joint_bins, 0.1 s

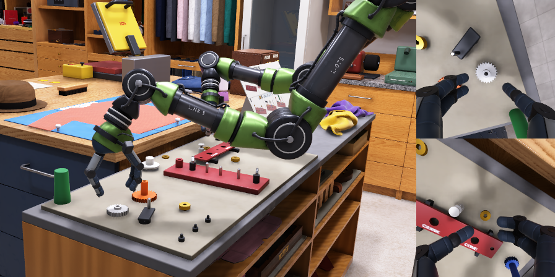R joints -8 37 61 39 -112 73, 644 -71 66, 3 1 -100, 57 -82 0, 34, tips 0 -26 130, 12 25 131, -12 25 131. L joints 27 21 90 -20 -80 -148, 559 499 75, -3 -5 -100, 48 87 -6, 56, tips 0 37 146, 12 -36 146, -12 -36 146. Torso joints 653. Base. Camera -113 1282 480, 47 -84 -27, -87 -50 5

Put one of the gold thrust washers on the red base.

128 128 126 128 130 127 68 128 128 128 128 128 128 128 128 128 128 128 128 128 128 128 114 128 128 128 128 128 128 128 128 128 128 128 128 128
